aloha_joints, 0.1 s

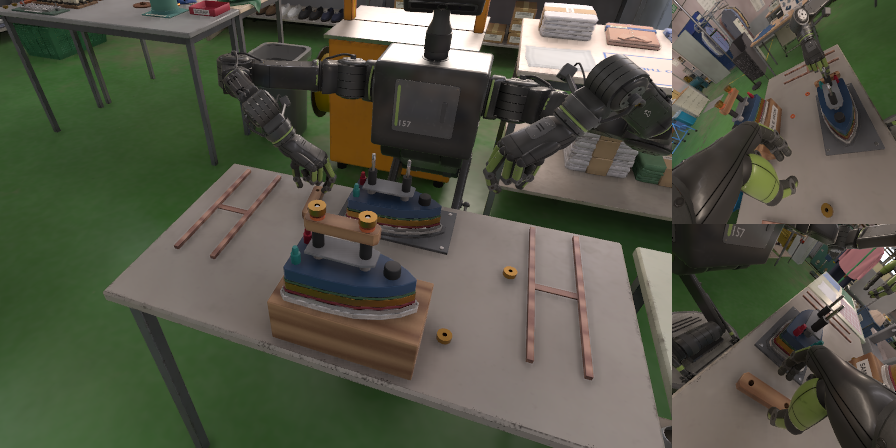R joints 102 69 -95 114 126 -71 -55, 362 -210 65, 0 0 -100, -12 99 0, 47, tips 14 16 124, 24 78 125, 6 78 125, -10 40 66, -21 39 60. L joints 105 57 -71 93 118 -86 -20, 446 216 223, -4 -2 -100, -40 92 0, 29, tips 15 -25 124, 23 -68 125, 6 -69 126, -10 -40 66, -21 -39 59. Torso joints 235. Base. Camera 1165 142 667, -72 -26 -64, -34 94 0
[1.825, 0.987, -1.246, 1.630, 2.062, -1.508, -0.352, 0.30, 0.015, -0.025, 0.124, 0.023, -0.068, 0.125, 0.006, -0.069, 0.126, -0.010, -0.040, 0.066, -0.021, -0.039, 0.059, 1.778, 1.201, -1.657, 1.998, 2.203, -1.239, -0.967, 0.49, 0.014, 0.016, 0.124, 0.024, 0.078, 0.125, 0.006, 0.078, 0.125, -0.010, 0.040, 0.066, -0.021, 0.039, 0.060, 0.235, 0.000, 0.000, 0.000]

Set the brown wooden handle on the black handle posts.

[1.825, 0.987, -1.246, 1.630, 2.062, -1.508, -0.352, 0.30, 0.015, -0.025, 0.124, 0.023, -0.068, 0.125, 0.006, -0.069, 0.126, -0.010, -0.040, 0.066, -0.021, -0.040, 0.059, 1.761, 1.201, -1.662, 1.998, 2.192, -1.226, -0.976, 0.46, 0.015, 0.020, 0.124, 0.023, 0.077, 0.125, 0.006, 0.078, 0.125, -0.010, 0.040, 0.066, -0.021, 0.039, 0.060, 0.235, 0.000, 0.000, 0.000]
